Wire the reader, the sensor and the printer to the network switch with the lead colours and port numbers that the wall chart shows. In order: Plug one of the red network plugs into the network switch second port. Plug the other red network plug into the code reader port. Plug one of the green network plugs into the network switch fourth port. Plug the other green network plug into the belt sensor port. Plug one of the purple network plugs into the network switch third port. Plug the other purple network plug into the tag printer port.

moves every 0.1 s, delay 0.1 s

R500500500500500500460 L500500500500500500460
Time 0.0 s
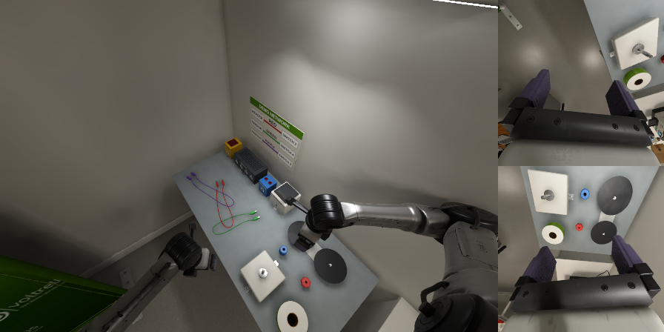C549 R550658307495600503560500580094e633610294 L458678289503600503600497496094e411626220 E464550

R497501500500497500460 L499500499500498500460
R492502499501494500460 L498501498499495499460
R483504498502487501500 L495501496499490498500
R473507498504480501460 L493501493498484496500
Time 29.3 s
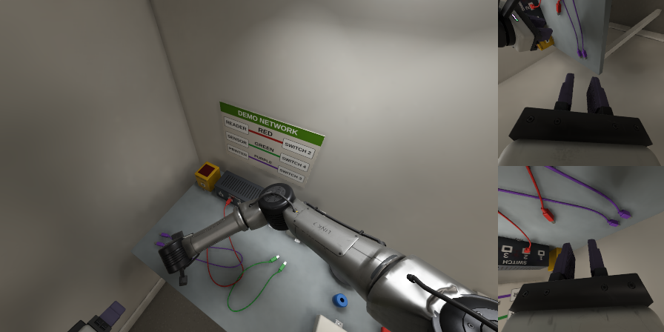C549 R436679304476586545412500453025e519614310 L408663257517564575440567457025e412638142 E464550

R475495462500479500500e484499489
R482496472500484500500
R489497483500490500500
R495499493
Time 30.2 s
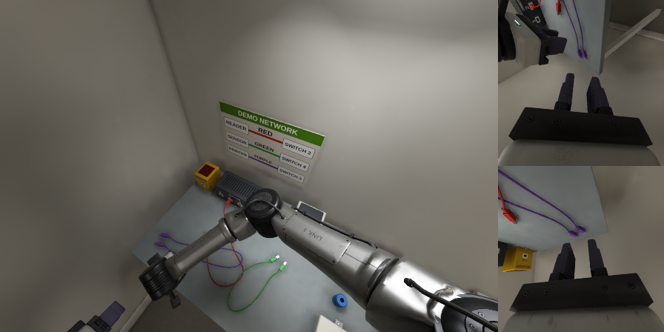C549 R426677289464586537429500430025e513614306 L408663257516564575440567457025e412638142 E464550

B500500474
B500500456
B499500442
B499500434
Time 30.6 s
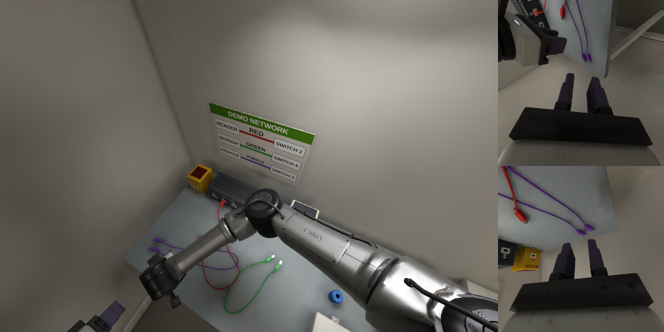C549 R426677289464586537429500430025e516614306 L408663257516564575440567457025e411638144 E464550

B500499434
B500499440
B500500453
B500500470
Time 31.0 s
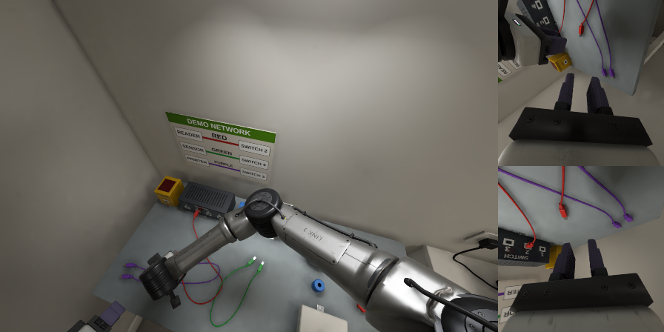C549 R426677290464586537429500430025e515614306 L409663258516564575440567457025e411638143 E464550

B500500488
hold
hold
hold
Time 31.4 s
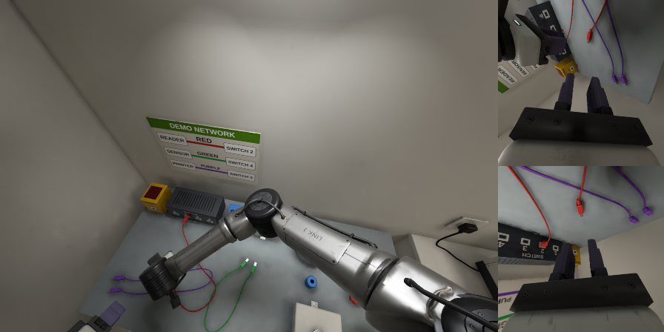C549 R426677289464586537429500430025e513614306 L408663257516564575440567457025e412638142 E464550

hold
R500501500 L500501500
R500507499e500507500 L500507500e500507500
R500515500e500515500 L500515500e500516500
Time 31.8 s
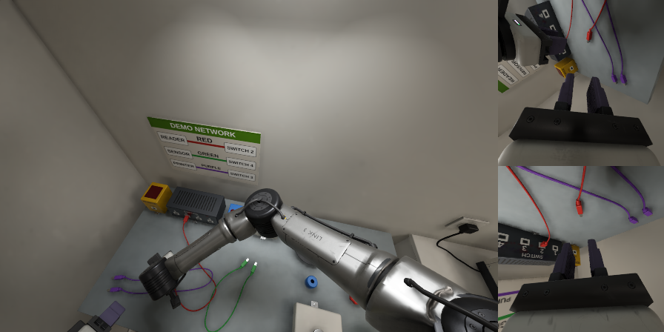C549 R426677289464586537429500430025e513614306 L408663257516564575440567457025e412638142 E464550

R501522500e500522500 L501522500e500522500
R500521500e500522500 L501521500e500522500
R500517500e500518500 L500517500e499518500
L499508500e499510500
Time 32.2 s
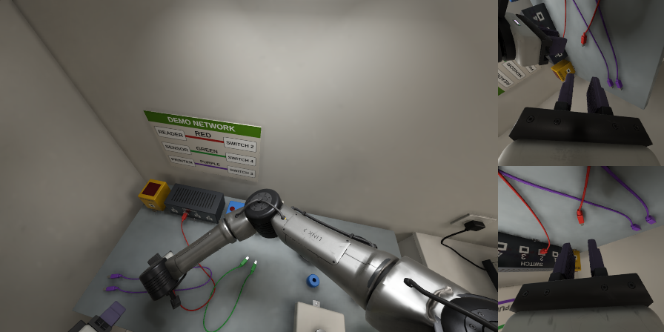C549 R426677289464586537429500430025e513615306 L409663257517564575440567457025e412639142 E464550

R500502500
hold
L500501500
R500501500
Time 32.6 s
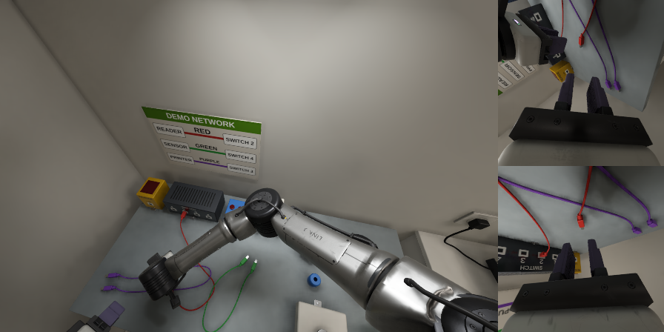C549 R426677289464586537429500430025e513613306 L408662257516564575440567457025e412638142 E464550

R499501501
R495504505
R490509509
R484515515
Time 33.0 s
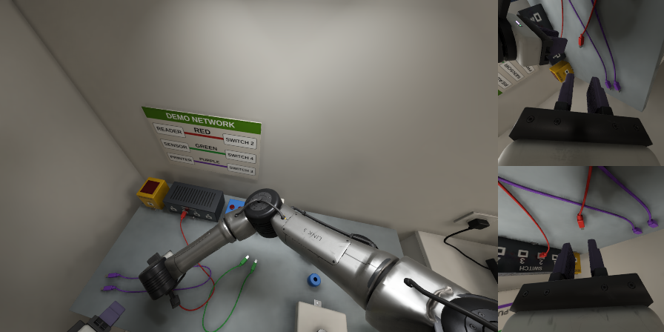C549 R425678291464586537429500430025e512614305 L409662257516564575440567457025e412638142 E464550

R479519520
R479521521
R482521519
R486521514
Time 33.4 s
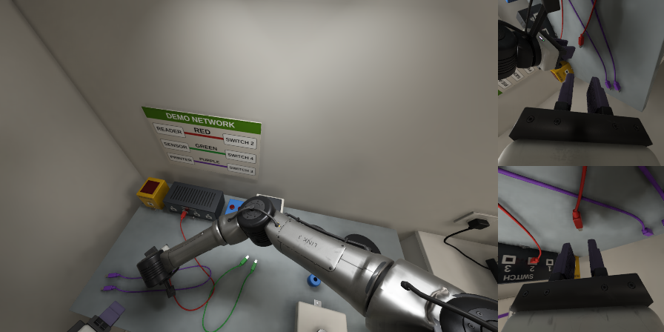C549 R417686298464586537429500430025e506616298 L408662257516564575440567457025e412638142 E464550

R490520510
R493517507
R496514505
R497510503
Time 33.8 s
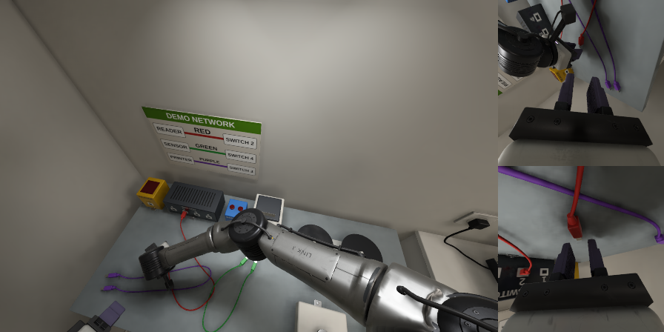C549 R413693303464586537429500430025e503619292 L408662257516564575440567457025e412638142 E464550

R499507501500500500475
hold
hold
hold
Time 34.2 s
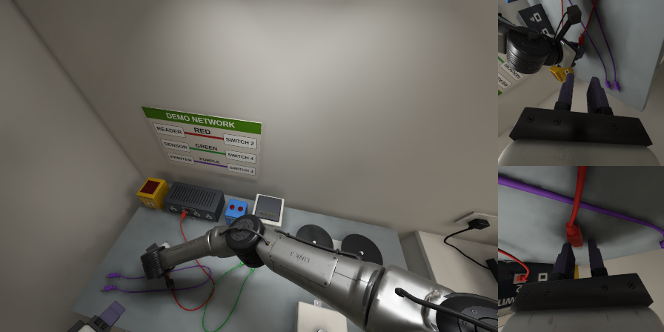C549 R412696303464586537429500430025e502619290 L408662257516564575440567457025e412638142 E464550

R500500501
hold
hold
hold
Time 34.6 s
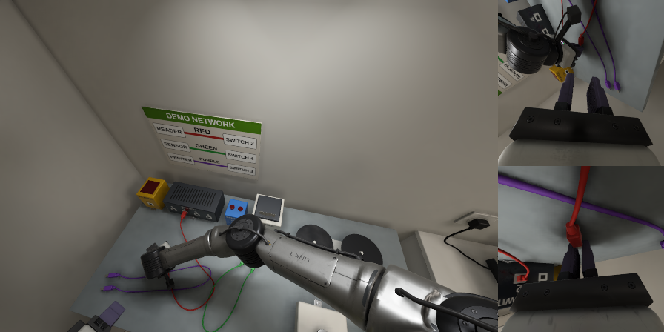C549 R412696303464586537429500430007e502619290 L408662257516564575440567457025e412638142 E464550

hold
R500495499499500501500 L501500502
R500489499 L501500506
R499479499496501505500 L503501513501500499500
R497473497491503509500 L504502518
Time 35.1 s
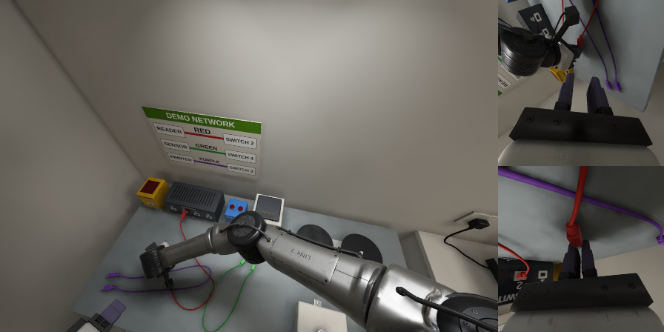C549 R412691302462585535428496430007e504618294 L409663260517563576440567457025e412639144 E464550

R496469495486504514500 L507503525501500498500
R495470493483504518500 L507504530501500498500
R494473492482505521500 L508505531501500498500
R494476492481505523500e528515512 L507506528501499499500
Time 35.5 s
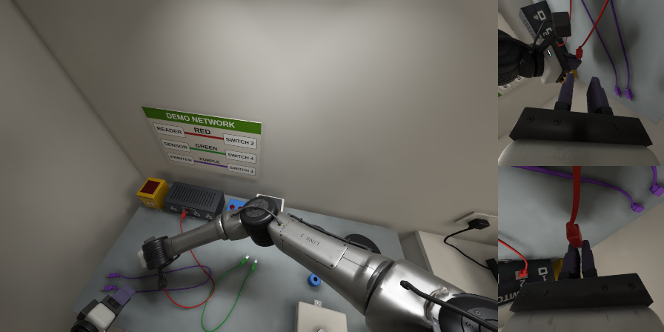C549 R410679300444580520429465439007e513617304 L412664271519562576442570458025e414644155 E464550

R494479491482505523500 L506507523501499499500
R495482492483505521500 L505507518
R496487495488503516500 L503506512
R497492497492502511500 L501503507
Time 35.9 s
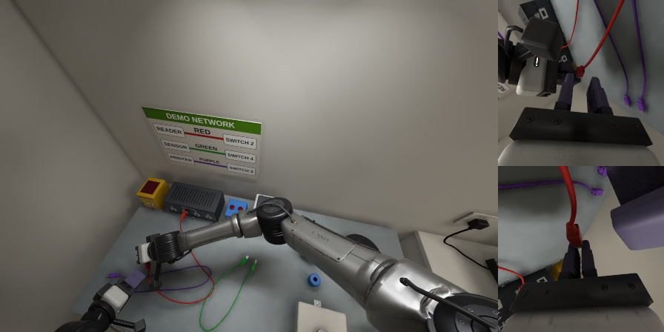C549 R408671297424564507440434455007e522624305 L414667279519561577443570458025e417647163 E464550

L500502503
hold
hold
R500500500500500500500
hold
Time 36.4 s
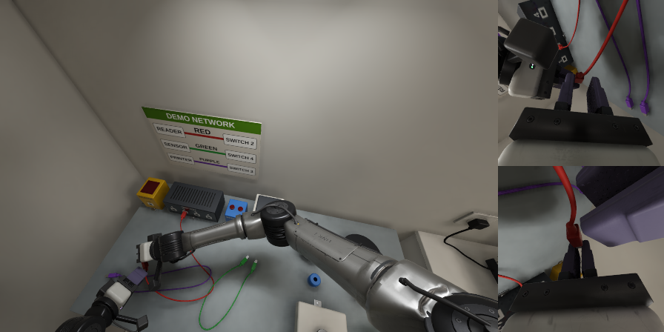C549 R408670297421561506443429458007e524626305 L414668280518561577443570458025e417648164 E464550

L501503503
L503506508
L504509512501500499500
L504510514
L502509512
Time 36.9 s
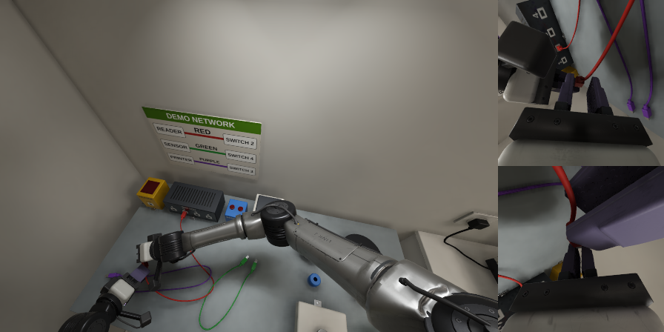C549 R408671297421561506443430458007e524626305 L415670283519560578443571459025e419649168 E464550

L502507509
L501505506
L501503504
hold
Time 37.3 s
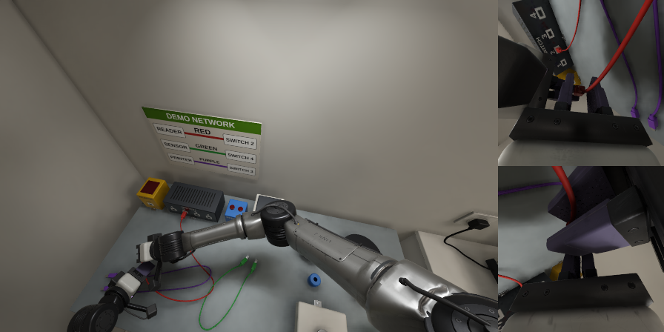C549 R408671297421561506443430458007e524626305 L416673287519560578443571459025e420650171 E464550

hold
L500500500500500500475
hold
hold
hold
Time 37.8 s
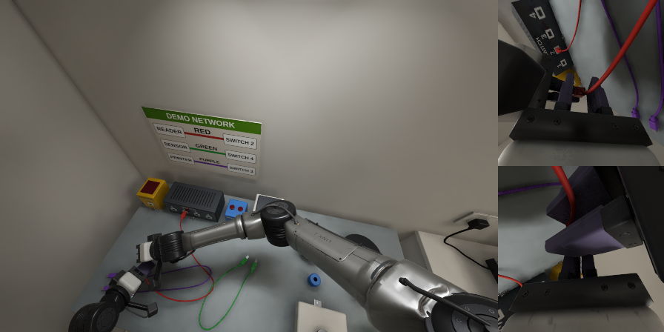C549 R408671297421561506443430458007e524626305 L416673287519560578443571459020e420650171 E464550

hold
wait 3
R500500500500500500518
hold
hold
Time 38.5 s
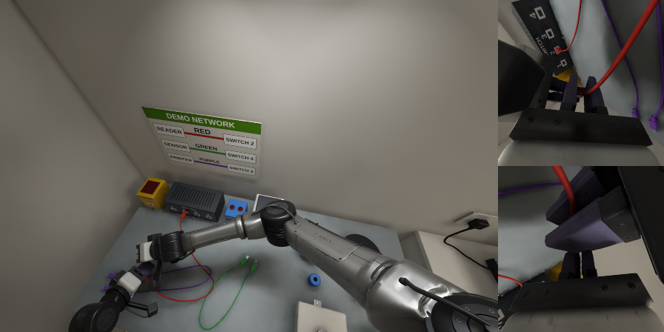C549 R408671297421561506443430458007e524626305 L416673287519560578443571459015e420650171 E464550

hold
hold
hold
R501498501
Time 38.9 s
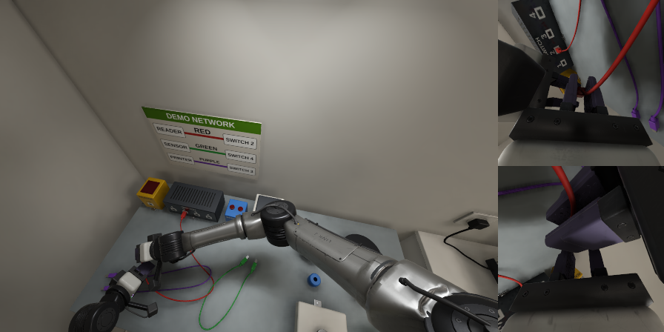C549 R408671297421561506443430458025e524626305 L416673287519560578443571459015e420650171 E464550

R503495505
R507488511 L497500498499500501500
R512481520501500498500 L490500494498501503500
R515478523504500494500 L478500488496503505500
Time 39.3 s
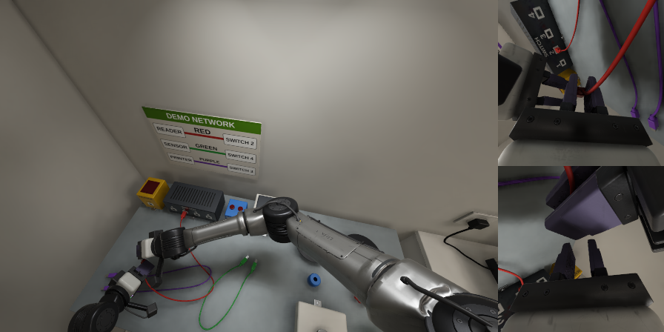C549 R411666301421561506442430458025e526623309 L414673286518561577442570458015e419649170 E464550

R516482521509500488500 L464500480494504509500
R516488516513500483500 L452500473492505512500
R516492513514500480500 L446500468492506513500
R515493511514500481500 L446500469492507513500
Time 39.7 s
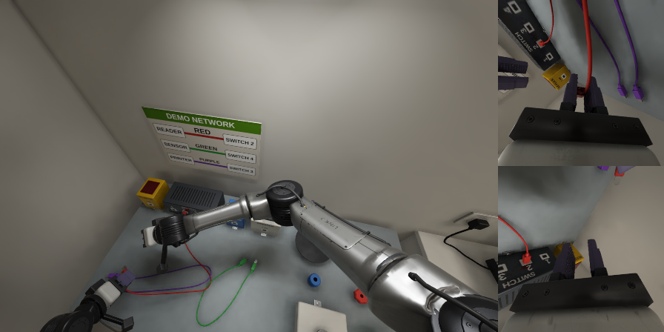C549 R417660308436575517430451448025e526612316 L397673276513571569429556457015e409641165 E464550

R513494510512500483500 L449500471492506513500
R511496508510500486500 L459500476493505511500
R508497505507500490500 L472500483496503508500
R504498503504500494500 L484500491498502504500
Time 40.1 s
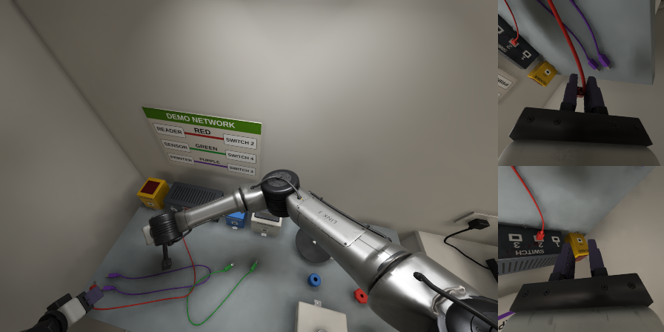C549 R422658312451583529422474443025e523605317 L379673266507578562419540458015e402633160 E464550

R502500501
L498500499
hold
hold
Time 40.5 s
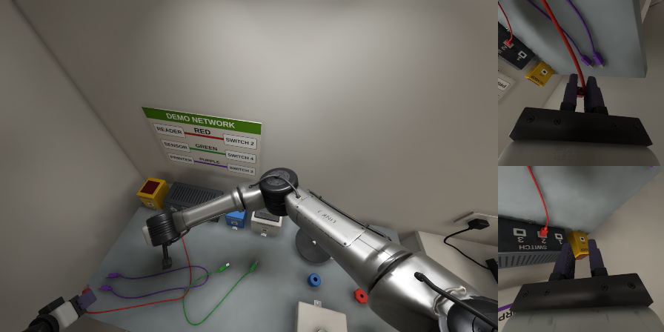C549 R422658312453583530422477443025e522605317 L378673265506579561418539458015e401632160 E464550

hold
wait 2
B500500494
B500500482
B500500466
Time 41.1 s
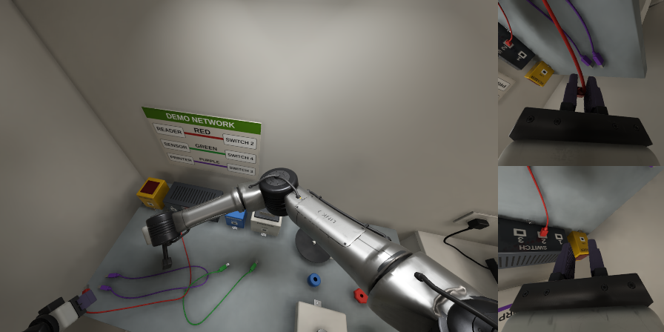C549 R422658312453583530422476443025e523605317 L378673265506579561418539458015e401632161 E464550

B500500452
B500500441
B500500432
B500500426
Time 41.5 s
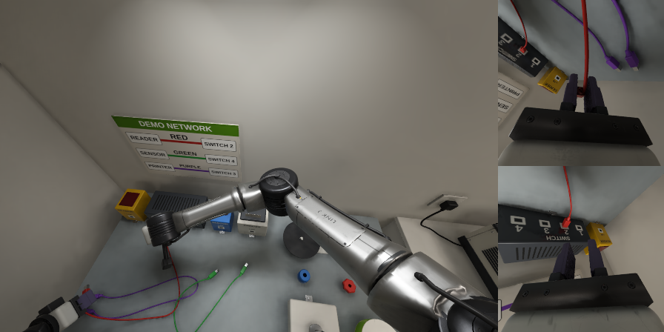C549 R422658312453583530422476443025e525605317 L378673265506579561418539458015e400632163 E464550

B500500423
B500500423
B500500427
B500500433
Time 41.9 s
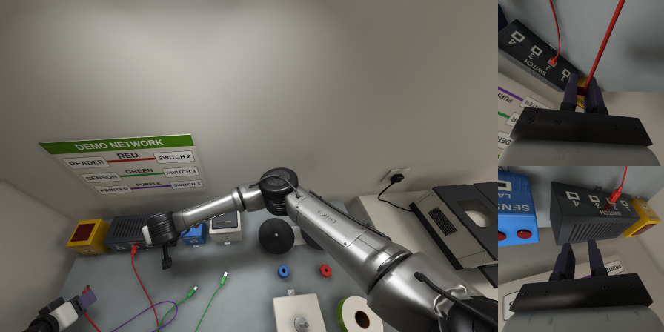C549 R422658312453583530422476443025e525605317 L378673265506579561418539458015e400632163 E464550

B500500443
B500500454
B500500468
B500500483
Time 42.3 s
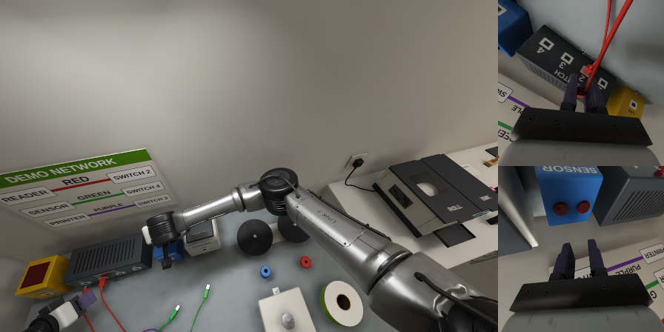C549 R422658312453583530422476443025e523605317 L378673265506579561418539458015e401632161 E464550

hold
hold
hold
hold
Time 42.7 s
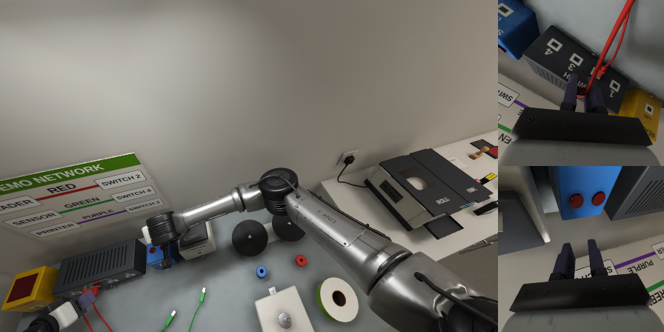C549 R422658312453583529422476443025e522605317 L378673265506579561418539458015e401632160 E464550

hold
R501499501
R503498502501500499500 L499500499
R507496505502500497500 L493500496499501502500
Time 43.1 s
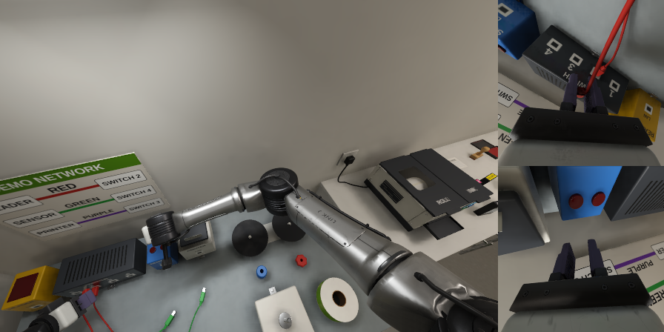C549 R423658312453583530422477443025e522604318 L378673265506579561418539458015e401632160 E464550

R510495507503500495500 L484500491498502504500
R512493510504500494500 L469499483496504508500
R513492510505500494500 L456499476494505512500
R512493509504500494500 L447498472493506515500
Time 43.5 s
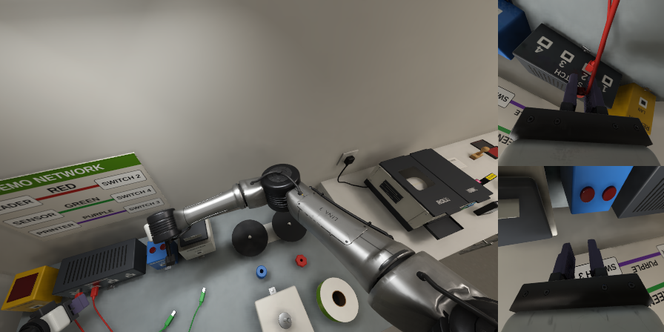C549 R427656315459585534420485442025e524601320 L369673260502582558413531460015e398628158 E464550

R510495507503500495500 L445498471494506515500
R507496506502500497500 L448498472494506515500
R504497504502500498500 L454499475495505513500
R503499502 L466499482496503510500
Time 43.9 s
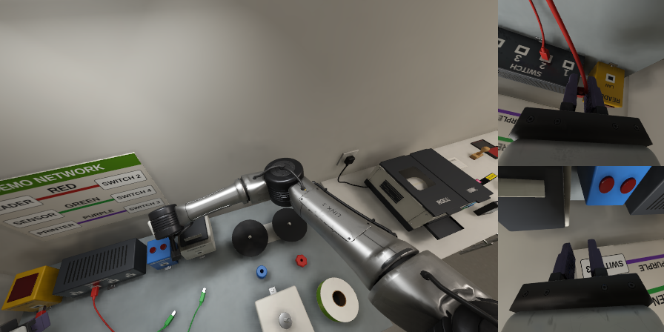C549 R431653318464586537420492441025e525598321 L347673249489585551406508467015e394622156 E464550

L479500489498502506500
L490499495499501503500
hold
hold
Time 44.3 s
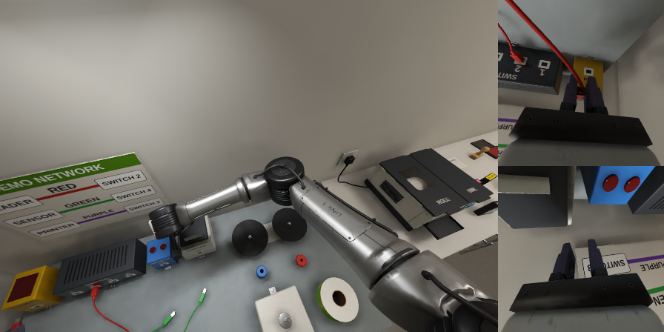C549 R431653318465586538420493441025e525598321 L339672245484586549405500469015e393621156 E464550

hold
L498507500
L495516500
L490530502
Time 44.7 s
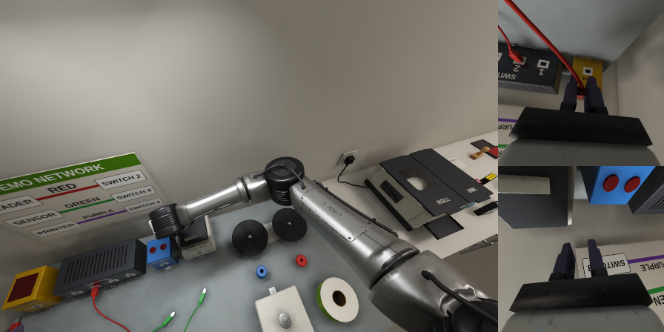C549 R431653318465586538420493441025e525598321 L338674244484586549405500469015e393622157 E464550

L486539504
L484538508
L485529512
L490515514
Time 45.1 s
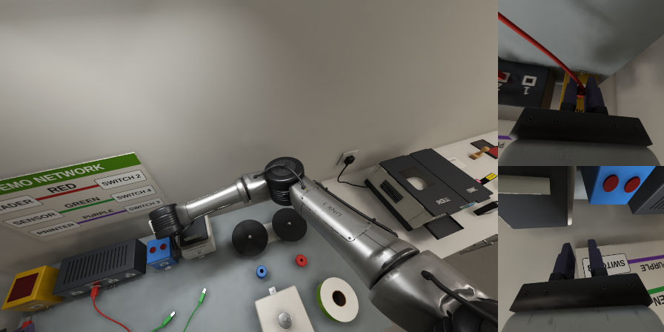C549 R431653318465586538420493441025e525598321 L333688247485586549405501469015e395627170 E464550

L494505513
L496500509
L497500508
L498500507
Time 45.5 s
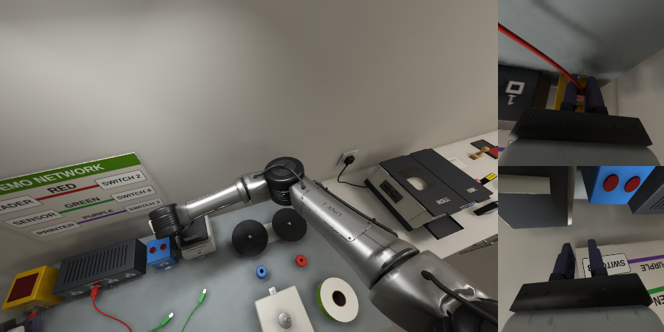C549 R431653318465586538420493441025e525598321 L330691251484586549405500469015e396627177 E464550

L498499507
hold
L499500503
R499499501
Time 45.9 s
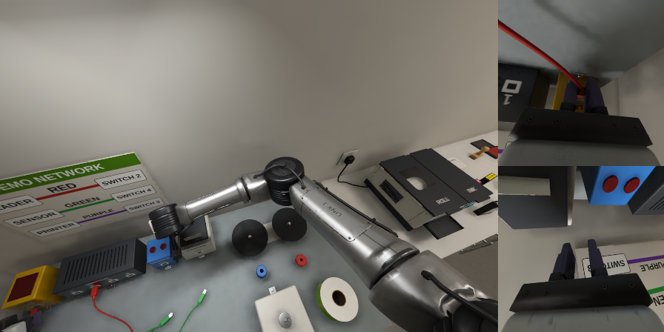C549 R431653318465586538420493441025e525598321 L330691253484586549405500469015e396627179 E464550

hold
L499500504
L498500507
L497500510
L497500512
